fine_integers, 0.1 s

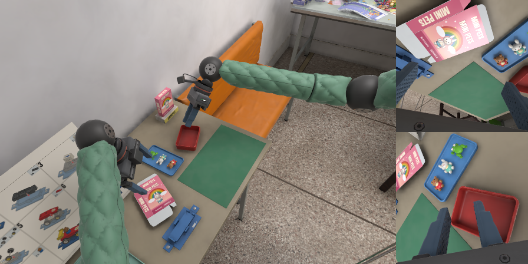R 850 53 100, -4 67 -74, 85 -37 -38, 31. L 753 299 135, -15 -32 -93, 72 -68 12, 110. Base. Camera 324 415 764, 52 -40 -75, -67 -74 -7
85047,5284,10002,-21329,-12067,-4112,3143,75314,29933,13501,26498,11048,-3966,11000,0,0,0

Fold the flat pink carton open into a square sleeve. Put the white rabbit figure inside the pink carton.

85229,8209,9722,-19975,-14294,-4474,3143,74791,30427,12943,28206,7936,-3293,11000,1,5,3
